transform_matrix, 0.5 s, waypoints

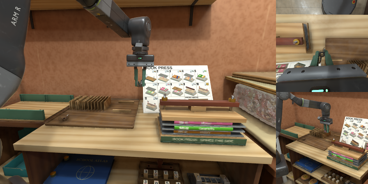R 581 -23 1007, -1 1 -100, -53 85 1, 19. Base. Camera 73 -326 1118, 83 51 -24, 52 -85 0
matrix: -0.848 -0.531 -0.014 0.581 -0.531 0.848 0.008 -0.023 0.008 0.014 -1.000 1.007; gripper: 0.019
base: 0.000 0.000 0.000

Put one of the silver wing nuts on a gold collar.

matrix: -0.936 -0.351 0.001 0.600 -0.351 0.936 0.000 -0.128 -0.001 -0.001 -1.000 1.013; gripper: 0.000
